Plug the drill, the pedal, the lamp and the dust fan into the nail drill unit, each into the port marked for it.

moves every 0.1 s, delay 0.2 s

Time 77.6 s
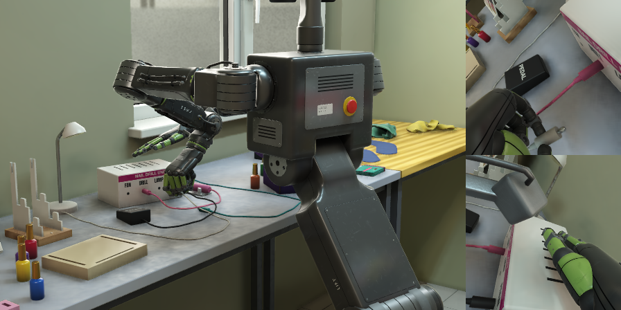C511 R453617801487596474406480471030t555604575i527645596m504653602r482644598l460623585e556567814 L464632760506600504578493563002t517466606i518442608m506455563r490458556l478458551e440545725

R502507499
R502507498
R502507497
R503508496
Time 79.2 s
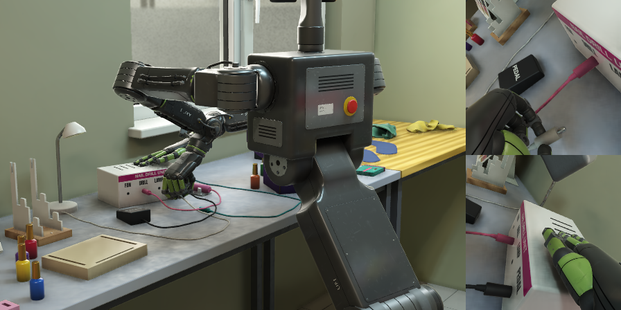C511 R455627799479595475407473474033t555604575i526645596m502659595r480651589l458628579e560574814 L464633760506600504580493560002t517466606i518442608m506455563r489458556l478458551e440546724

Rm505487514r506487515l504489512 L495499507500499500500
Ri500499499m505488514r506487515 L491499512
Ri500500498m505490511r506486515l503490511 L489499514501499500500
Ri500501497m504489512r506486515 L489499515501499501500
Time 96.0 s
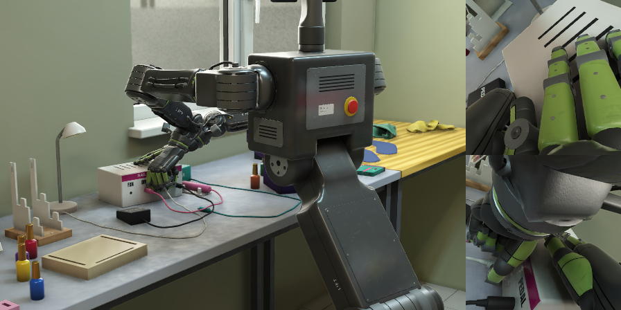C511 R453626800476594475407470477030t555604575i527645595m504653602r482646596l460623585e560575814 L450633781505600505577492563000t509463605i518443608m506455562r490457556l478458551e446549732

Rl500493506
Rl500493507
hold
R513526487m509483515 L496497505t510484491i504518488
R512526487 L497497503t510487493i503515490
R511526488 L500497499t510489495i503513492
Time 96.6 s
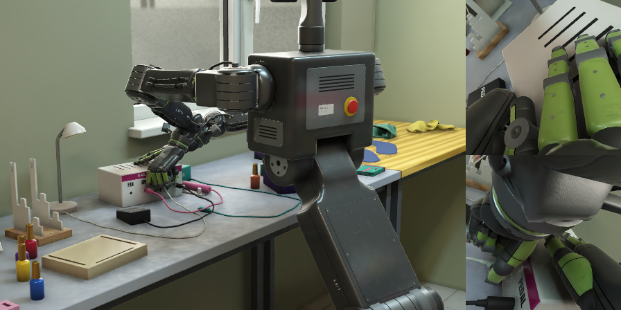C511 R453626800476594475407470477030t555604575i527645595m504653602r482646596l460623585e560575814 L450633781505600505577492563000t509463605i518443608m506455562r490457556l478458551e446549732

R511526489 L503497494t509490495i502512493
R511526489m507484515 L508497489t508491496i502511494
R511525489r509472521 L513497482t506491496i502510494e496493496
R511525489m505484514r508472521l497493506 L516496477499500500500t505491496i502509495
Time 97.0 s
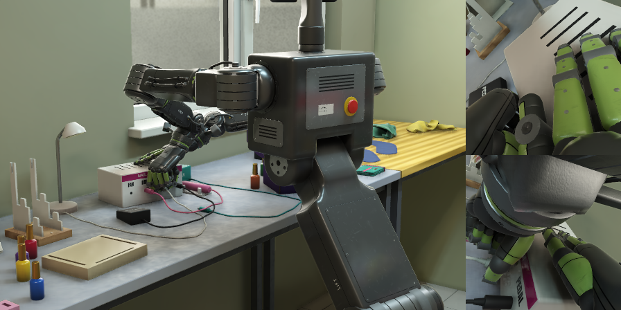C511 R453626801476594475408470476030t555604575i527645595m507653602r485646597l462623585e560575813 L451633780505600506577492563000t512464605i518443608m506455562r490457556l478458551e445548731

Rm504485514l496493506 L518496477498502501500
Rm504485513r507472521l495493506 L519497477497503502500t503491495
Rm504485513r506472521l495493506 L519499478498503502500i501509495
Rm503485513l495494506 L519503479498503502500
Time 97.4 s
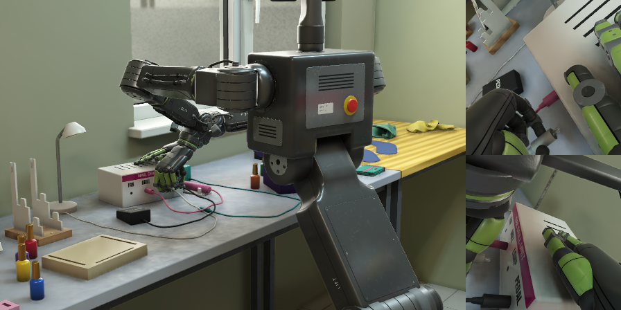C511 R453626801476594475408470475030t555604575i527645595m507653603r485645597l462622586e560575813 L459631771504600504579494561002t514466606i519442609m506455562r490457556l478458551e444545729

Rr507473521 L517510481497503502500t502492496
Rr507473521l495493506 L514515485
Rm504486513r507473521l496494505 L508518491499501500500
Rl496494505 L503517496499501500500t502492496
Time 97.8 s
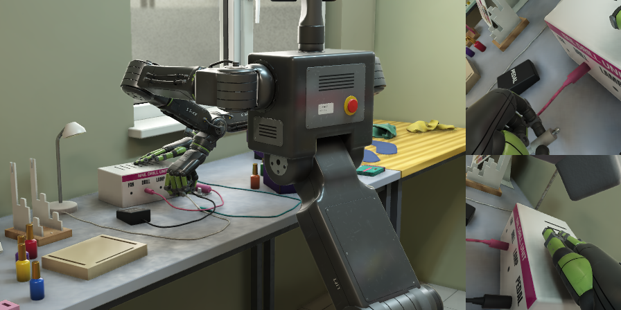C511 R453626800475594475408469475030t555604575i527645595m505653603r483645597l461622586e560575813 L467634762501600501581499558002t514466606i518442609m506455562r490457556l478458551e445548731

L500513499
Rm504486512l496494506 L500508500
hold
Rr507472521 L500500499
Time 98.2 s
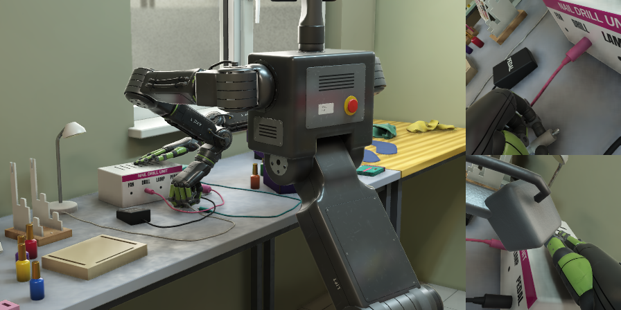C511 R453626800475594476408469475030t555604575i527645595m505653603r483645597l460622586e560575813 L468641761500600500582500557002t513466606i518442609m506455562r490457556l478458551e446552732

Rm504486513l496494505
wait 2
Rm504487513l496495505 L499500499
Rm504487512
hold
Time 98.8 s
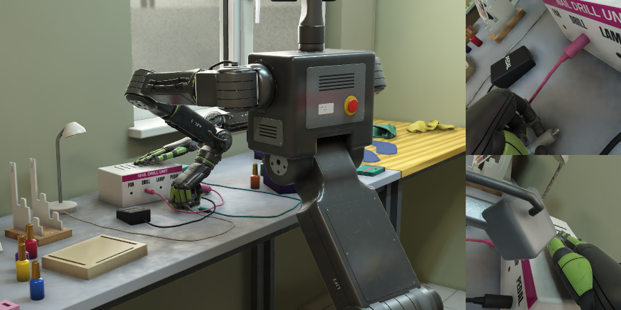C511 R453626800475594476408469474030t555604575i527645595m504653602r482645597l460622586e560575813 L468641761500600500582500557002t513466606i518442609m506455562r490457556l478458551e446552732

Rm505487512 L499500500
Rl497495504
hold
Lt502493497i502507496
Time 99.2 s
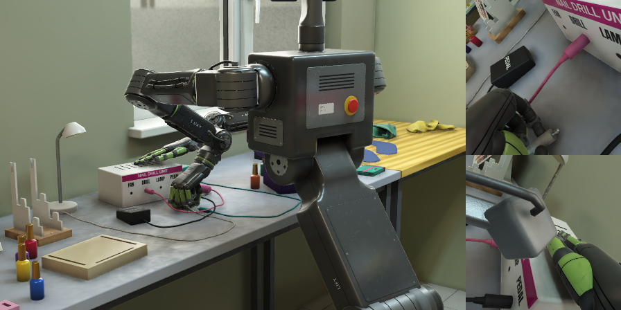C511 R453626800475594476408469474030t555604575i527645595m504653602r482645597l460622586e560575813 L468642761500600500582500557002t513466606i518442609m506455562r490457556l478458551e446552732

Lt501497499i501503499
Rm505488512l497495505 Lt500501500i500499500
Lt500503501i499498500
L499500499t500505500i499496499
Rm505488511
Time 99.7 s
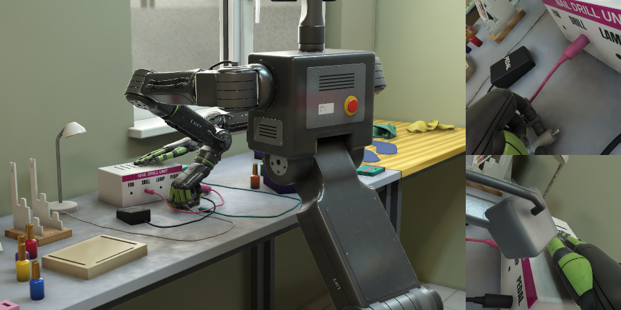C511 R453626800475594476408469474030t555604575i527645595m504653602r482645597l460622585e560575813 L468641761500600500582500557003t513466606i518441609m506455562r490457556l478458551e446552732

Rm505489511
Lt503499500i500498500m500501505r500502503l501502502
Rm505488511l497495504 Li500499500m500501506r500501503l501503503
Rm505489510 L501499499t504499500m500499507r500502507l500502505
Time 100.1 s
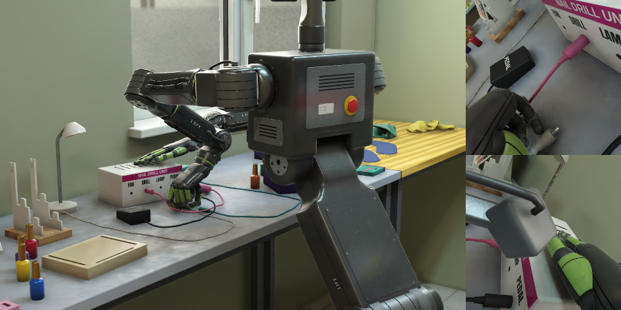C511 R453626800475594476408469474030t555604575i527645595m504653602r482645597l460623585e560575813 L468642761500600500582500557009t513471606i518437608m506455563r490457556l478458551e446552731

L501498498m500500506r500500504
Rm505488511 L503499495500499500500m500500505r500500503l500500502
Rl498496505 L506500493500498500500m500501504r500500502l501500502
Rm505489511 L507501491501498500500i500501500m500500502r500500502
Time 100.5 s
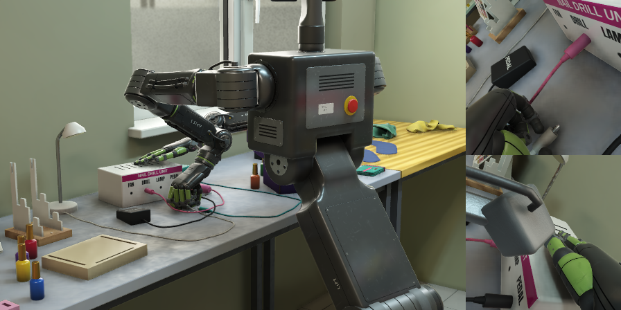C511 R453626800475594476408469474030t555604575i527645595m504653602r482645597l460622585e560575813 L468641760500600500582500558008t517470606i518436608m506456572r490459562l478461556e446552731

Rl498495505 L507502491501498500500r500500502l501500502
L504502494500498500500r500500502
Rl497495504 Ll500500502
Rl497495505 Lr500501501
